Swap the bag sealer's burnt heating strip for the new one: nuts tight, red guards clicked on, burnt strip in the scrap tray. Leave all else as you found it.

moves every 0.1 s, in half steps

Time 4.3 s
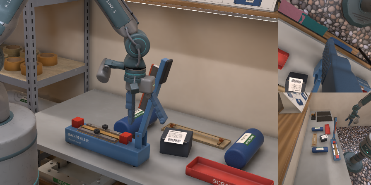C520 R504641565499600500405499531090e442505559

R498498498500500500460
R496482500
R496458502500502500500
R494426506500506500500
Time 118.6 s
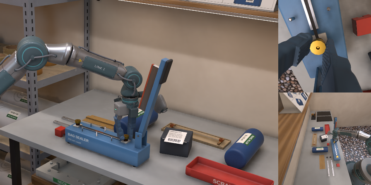C520 R501694643499600500589501546022e413601620

R493496508502416500500
R491496507500396500500
R489496507502394500500
R488496505502392500500
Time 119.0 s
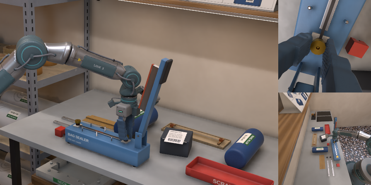C520 R500694644499600500541501591022e412600620

R486496503502392500500
R486496499502394500500
R486496497500394500500
R486496495500394502500
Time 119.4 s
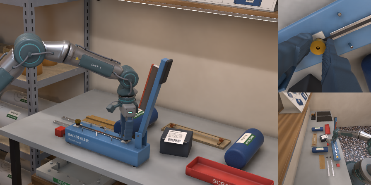C520 R497694644500600500464500593022e410598620

R486496493500394502500
R489496491500392502500
R489496489500392502500
R491496487498394502500
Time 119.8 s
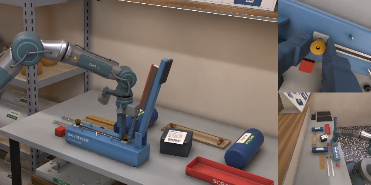C520 R496694643500600501408500540022e409597619

R493496487498394502500
R497496486498394500500
R499496488498400500500
R499496490498436500500
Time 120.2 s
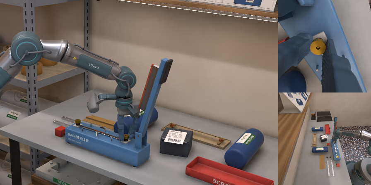C520 R495694641499600501406500465022e409597618

R498496494498476500500
hold
hold
R496496498500502500510
hold
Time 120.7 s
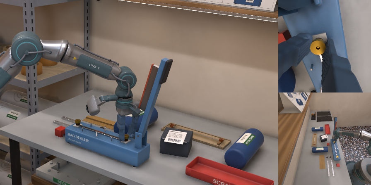C520 R496694641499600501410500455022e409597618

hold
hold
R498498500500508500500
R496498504500548500500
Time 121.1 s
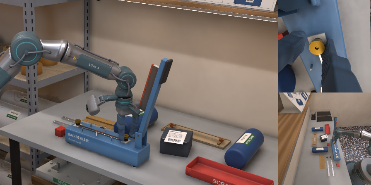C520 R495694640499600500409499458032e409597618

R491498509500590500500
R491496511500612500500
R497496514500616500500
R503496512500618500500
